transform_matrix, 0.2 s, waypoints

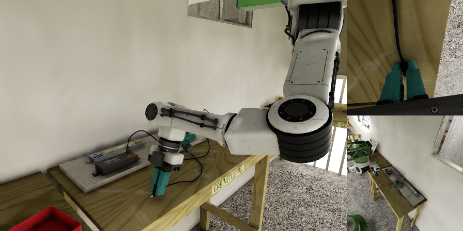R 631 312 35, 6 32 -95, -100 6 -5, 11. Base. Camera 245 740 416, 59 -77 -26, -79 -61 0
matrix: -0.045 -0.997 0.063 0.631 -0.947 0.062 0.315 0.312 -0.318 -0.046 -0.947 0.035; gripper: 0.011
base: 0.000 0.000 0.000

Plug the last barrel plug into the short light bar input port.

matrix: 0.148 -0.975 0.166 0.631 -0.984 -0.129 0.123 0.312 -0.098 -0.181 -0.979 0.105; gripper: 0.000
